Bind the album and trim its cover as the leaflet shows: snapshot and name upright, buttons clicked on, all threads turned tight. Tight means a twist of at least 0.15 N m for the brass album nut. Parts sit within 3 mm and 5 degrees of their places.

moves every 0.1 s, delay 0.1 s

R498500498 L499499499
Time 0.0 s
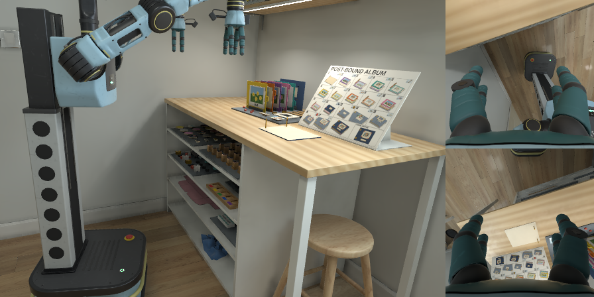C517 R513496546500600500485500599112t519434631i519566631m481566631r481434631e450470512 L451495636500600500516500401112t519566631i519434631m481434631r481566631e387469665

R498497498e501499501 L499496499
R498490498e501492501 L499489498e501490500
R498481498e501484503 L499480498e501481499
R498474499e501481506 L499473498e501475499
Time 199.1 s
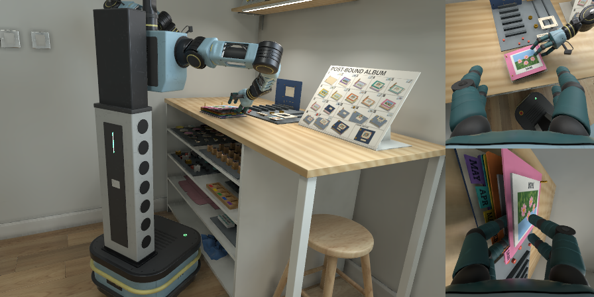C517 R520560640448552568471415543024t518481630i519521631m481522631r481482630e542500533 L469506648566573518526500404112t518566631i519434631m481434631r481566631e368452676

R513497480t501494501
R519490471498500498500r500492502
R521481469495500496500t500499501r500496501e486475479
R517469475490499493500t499502500r500500501
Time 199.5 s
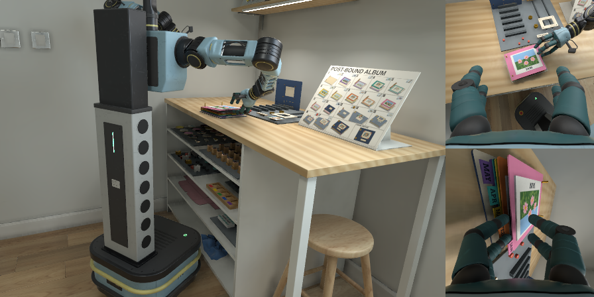C517 R525558633449554567470416544030t519475631i519521631m481522631r481475631e540494528 L470506648566573518526500404112t518566631i519434631m481434631r481566631e368452675

R516461483486498489500t499503500r500503500
R524464487484496484500
R536474487485493481500r500503499
R548486485488491479500
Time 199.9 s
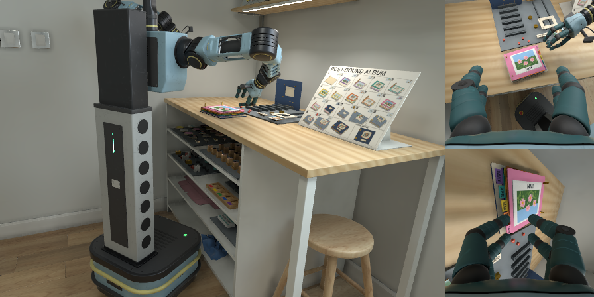C517 R531548627454568557459427554027t518478631i519521631m481522631r481477632e537488525 L470506648566573518526500404112t518566631i519434631m481434631r481566631e368452675

R553494484490489480500
R549498485492490483500
R539499488494492486500
R524499492
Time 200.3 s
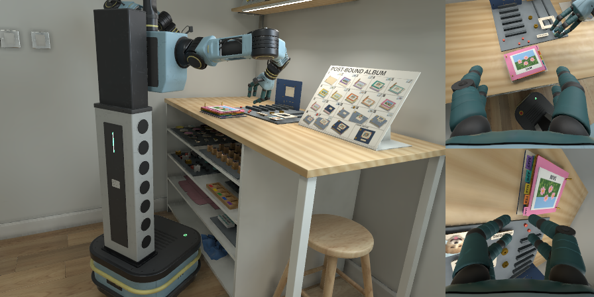C517 R547546622464582544439443556027t518478631i519521631m481522631r481478631e539490528 L470506648566573518526500404112t518566631i519434631m481434631r481566631e368452675

hold
hold
hold
hold
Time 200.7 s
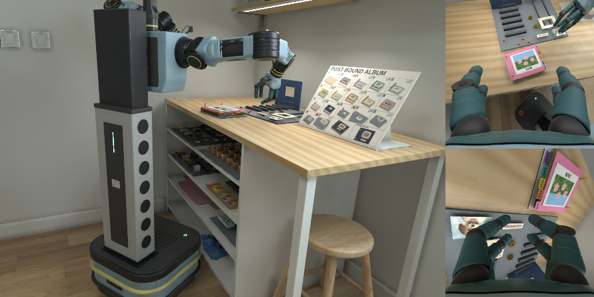C517 R552546621467585541435448555027t518478631i519521631m481522631r481478631e539491528 L470506648566573518526500404112t518566631i519434631m481434631r481566631e368452675

hold
B499499504
B497497515
B494494531
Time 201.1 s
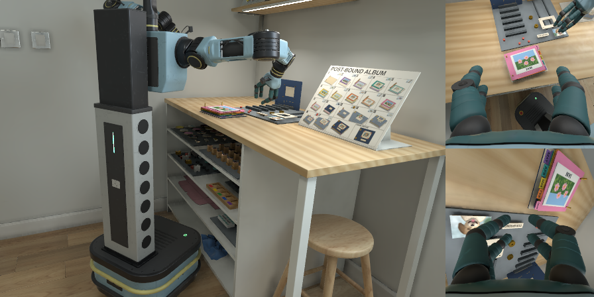C517 R552546622467585541434448554027t518478631i519521631m481522631r481478631e539491528 L469506648566573519527500404112t518566631i519434631m481434631r481566631e368452675

B491491546
B489489557
B487488565
B487487568
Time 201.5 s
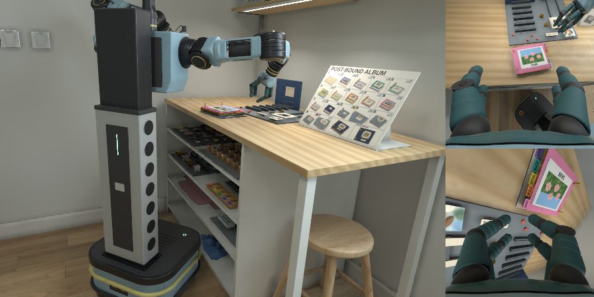C517 R544546637460585535426448542027t518478631i519521631m481522631r481478631e549490543 L458506648561573530544500410112t518566631i519434631m481434631r481566631e354452657

B488487565
B489488559
B490490549
B493493535
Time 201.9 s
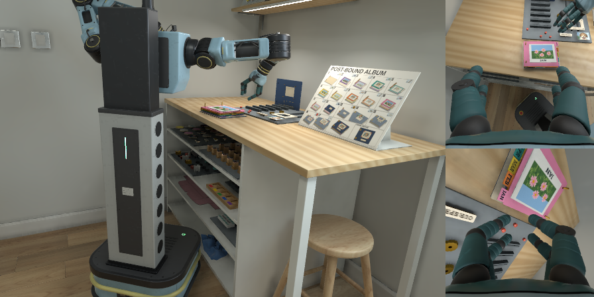C517 R534546651455585527419448528027t518478631i519521631m481522631r481478631e555491560 L448506647555573540559500419112t518566631i519434631m481434631r481566631e343452637

B496497519
hold
hold
hold
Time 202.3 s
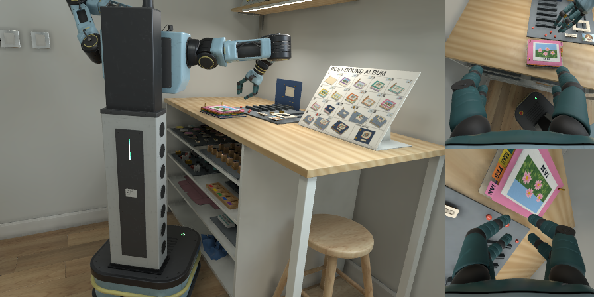C517 R532546653454585525418448525027t518478631i519521631m481522631r481478631e556491563 L446506646554573542562500421112t518566631i519434631m481434631r481566631e341452632

hold
hold
hold
hold
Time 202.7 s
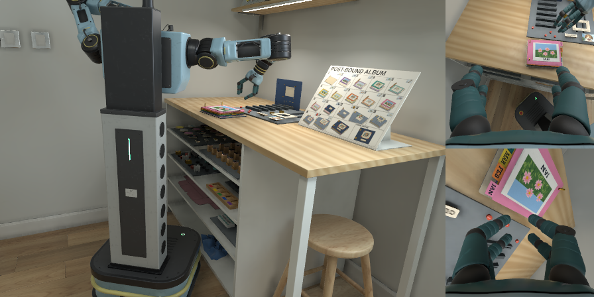C517 R532546653454585526418448525027t518478631i519521631m481522631r481478631e556491563 L446506646554573542562500421112t518566631i519434631m481434631r481566631e341452633

hold
R501500500
R506501500501499498500
R514502502503498496500e501506501
R522504503504497493500e501509500
R530506505505495491500e502512503
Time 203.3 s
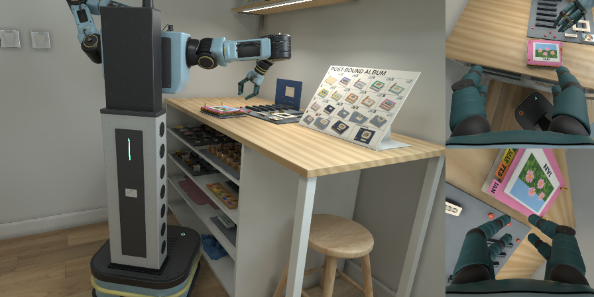C517 R535547654456586526417450523027t518478631i519521631m481522631r481478631e556492563 L446506646554573542562500421112t518566631i519434631m481434631r481566631e341452633

R537508506505493488500e503514506
R542509507504492486500e503514509
R546509508503491483500e503514512
R548508508502490481500e502512514
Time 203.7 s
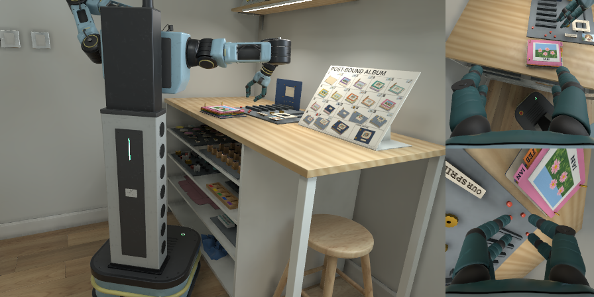C517 R547550656464589528410459515027t518478631i519521631m481522631r481478631e557496565 L446506646554573542562500421112t518566631i519434631m481434631r481566631e341452633

R549506507501488480500
R550502506499488479500
R549499504498489479500e501503517
R547494503497490479500e501502515
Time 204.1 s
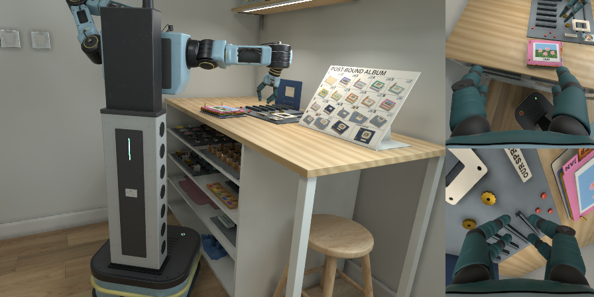C517 R562552658478594525403476504027t518478631i519521631m481522631r481478631e557499569 L446506646554573542562500421112t518566631i519434631m481434631r481566631e341453632

R543491500497492481500e501501513
R537490499496494483500e501502511
R529490498497495487500e500501508
R519492498498497491500e500490506 Le501500501
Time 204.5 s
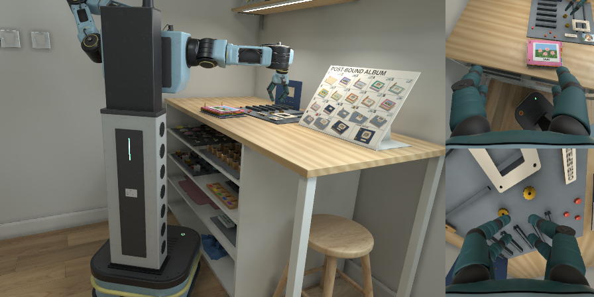C517 R578550658497598520400498493027t518478631i519521631m481522631r481478631e557499574 L446506646554573542562500421112t518566631i519434631m481434631r481566631e341451633

R510495498
R505496498499500497500
hold
hold
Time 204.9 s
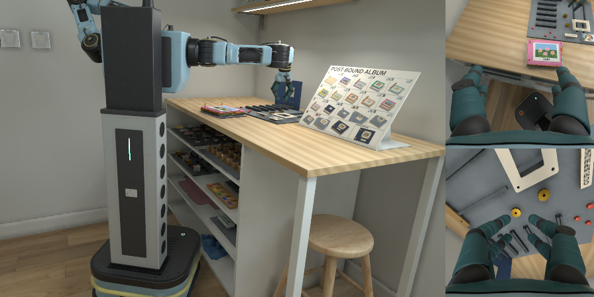C517 R581548658502598518400504491027t518478631i519521631m481522631r481478631e557497575 L446506646554573542562500421112t518566631i519434631m481434631r481566631e342451633

hold
hold
R509500500500498496500
R520500502500495492500
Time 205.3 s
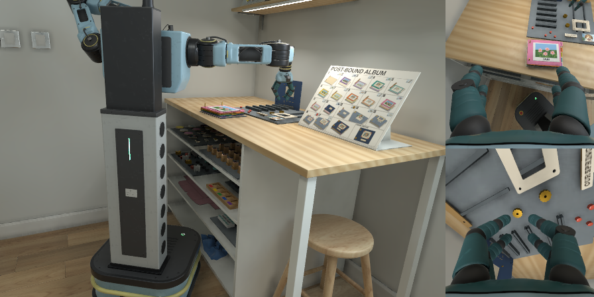C517 R582548658502598518400504491027t518478631i519521631m481522631r481478631e557497575 L446506646554573542562500421112t518566631i519434631m481434631r481566631e342451633

R534501503501492487500
R545501504501490483500
R552501504501489481500
R556501505501488479500
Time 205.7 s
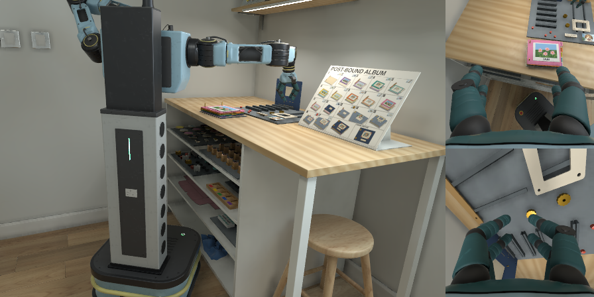C517 R591549659512598519402515484027t518478631i519521631m481522631r481478631e557497577 L446506646554573542562500421112t518566631i519434631m481434631r481566631e342451633

R557501505501488478500
R558501504500488478500
R558501504500488477500
R558502504501488478500
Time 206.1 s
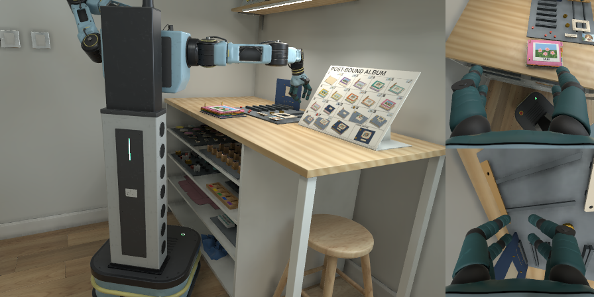C517 R610550661530593522411535472027t518478631i519521631m481522631r481478631e557497581 L446506646554573542562500421112t518566631i519434631m481434631r481566631e341451633

R555508506501489480500
R551514508501490483500
R539519508501494488500
R527520507501497492500
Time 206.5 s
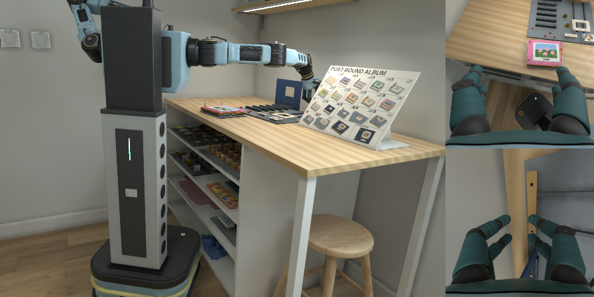C517 R628552663545585527424552461027t518478631i519521631m481522631r481478631e556498588 L446506646554573542562500421112t518566631i519434631m481434631r481566631e341451633

R515515505
hold
hold
R499500499500500499500
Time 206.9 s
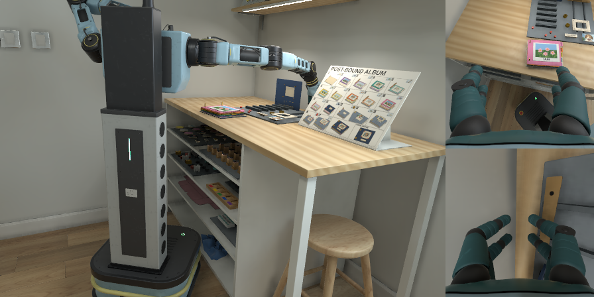C517 R636558665550582529429557460027t518478631i519521631m481522631r481478631e554501596 L446506646554573542562500421112t518566631i519434631m481434631r481566631e341451633

hold
hold
R499504499
R499509499
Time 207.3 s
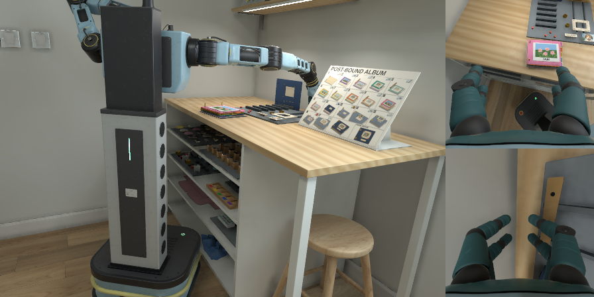C517 R636558665550582528429558460027t518478631i519521631m481522631r481478631e554501596 L446506646554573542562500421112t518566631i519434631m481434631r481566631e341451633

R499512499
R498512498499500501500
R491509494498500503500
R481505489496500506500
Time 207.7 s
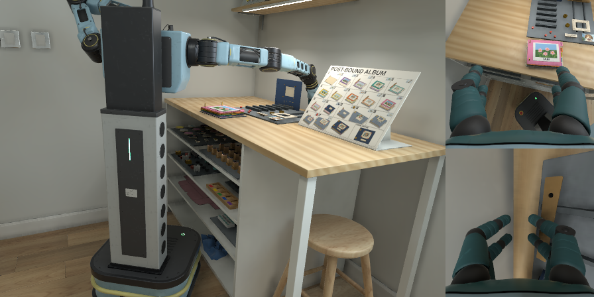C517 R636562665550582528429557459027t518478631i519521631m481522631r481478631e553503597 L446506646554573542562500421112t518566631i519434631m481434631r481566631e341451633

R470502482494500510500
R463501477493500513500i500502501
R458501475492500515500
R456501474491500515500i500501500
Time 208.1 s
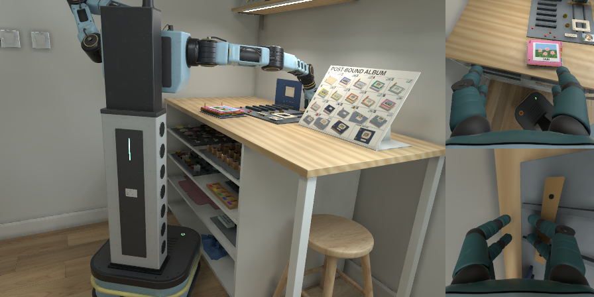C517 R627563660541588523423547456026t518478631i519521631m481521631r481478631e556500588 L446506646554573542562500421112t518566631i519434631m481434631r481566631e341451633

R455501474491500516500
R457501474491500515500
R462500477492500514500
R470499482493500512500
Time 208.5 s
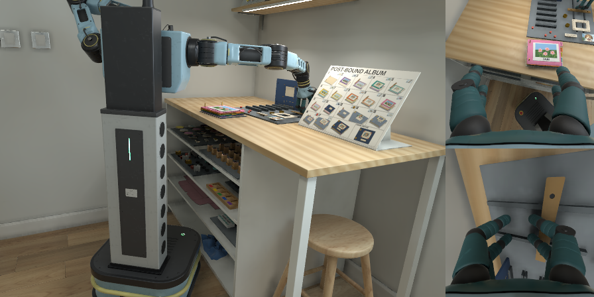C517 R614564653528595516418532453027t518478631i519521631m481521631r481478631e557500581 L446506646554573542562500421112t518566631i519434631m481434631r481566631e341452633

R478493487495500510500
R484487491495500509500
R483487490494500511500
R479491488492499513500
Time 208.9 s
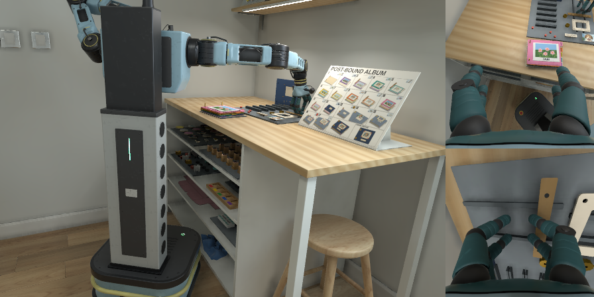C517 R606562648516598509414518452027t518478631i519521631m481521631r481478631e557499578 L446506646554573542562500421112t518566631i519434631m481434631r481566631e341451633

R478495487492500513500
R481497489493500511500
R487498492496500508500
hold
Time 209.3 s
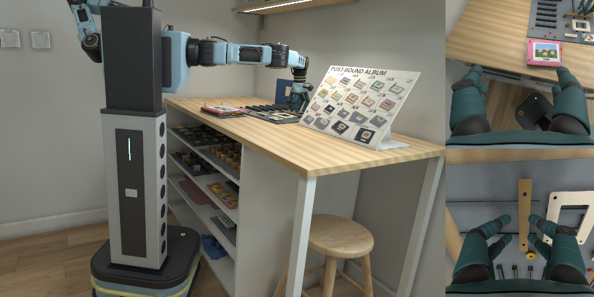C517 R599561644503600501413503451027t518478631i519522631m481521631r481478631e557499579 L446506646554573542562500421112t518566631i519434631m481434631r481566631e341451633

R497499498499500502500
hold
hold
hold
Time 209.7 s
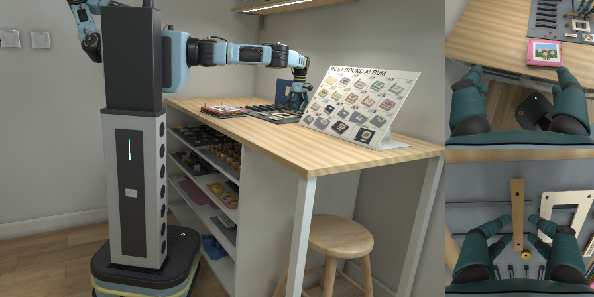C517 R598561644500600500413500451027t518478631i519522631m481521631r481478631e557499579 L446506646554573542562500421112t518566631i519434631m481434631r481566631e341451633

R500505500
R501511501
R501516501
R501516501
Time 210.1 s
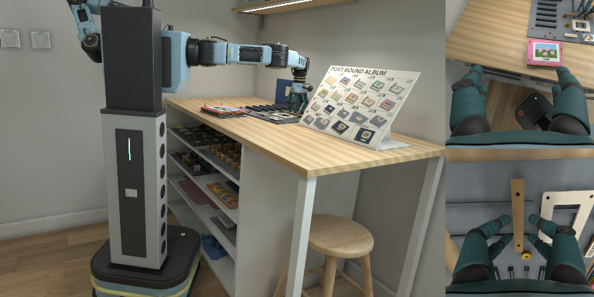C517 R599563644500600500413500451027t518478631i519522631m481521631r481478631e557499580 L446506646554573542562500421112t518566631i519434631m481434631r481566631e341451633

hold
R499505499
hold
hold
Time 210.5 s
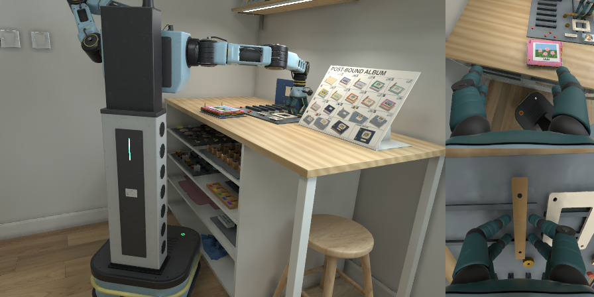C517 R599567644500600500413500451027t518478631i519522631m481521631r481478631e557500581 L446506646554573542562500421112t518566631i519434631m481434631r481566631e341451633

hold
Rt500506499i500495500m500495500r500504500
hold
Rt500506500r500504500
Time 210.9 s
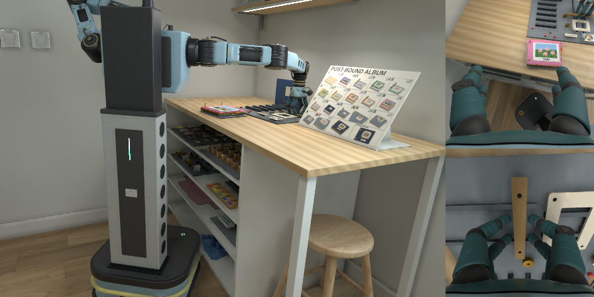C517 R599567644500600500413500451023t518481631i519520631m481521631r481480631e557500581 L446506646554573542562500421112t518566631i519434631m481434631r481566631e342451633

Rt500504500i500495500m500494499r500504500
Rt500499500i500500501r500504500
Rt500501499i500498499m500497499r500501500
Rt500506498i500491497m500493498r500507498
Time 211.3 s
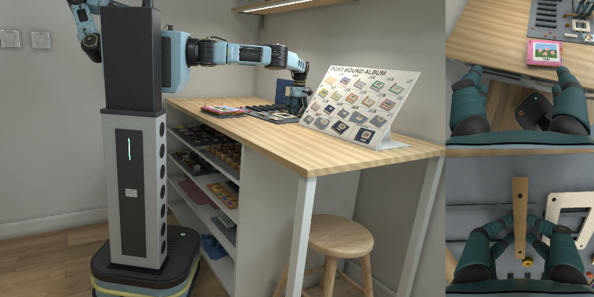C517 R599567644500600500413500451018t518483631i519518631m481517631r481483631e557500581 L446506646554573542562500421112t518566631i519434631m481434631r481566631e342451633

Rt500512496i500483493m500486494r500514494
R500498499t500513495i500480491m500481492r500518492
R499487499i500480491
R497475500500499500500r500516493
